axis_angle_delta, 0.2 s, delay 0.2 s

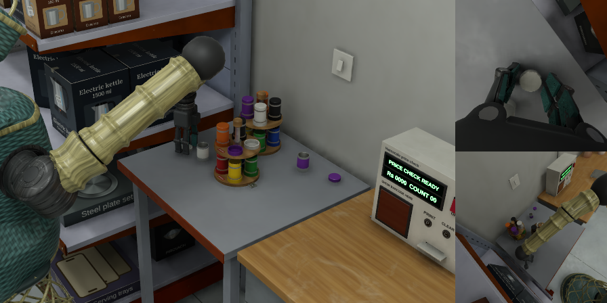R 738 -3 22, 0 0 -100, 94 35 0, 54. Base. Camera -626 -1546 1223, 61 60 -51, 70 -71 1

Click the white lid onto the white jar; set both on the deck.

position: 0.0 0.0 0.0; gripper: 1.5
base: 0.0 0.0 0.0
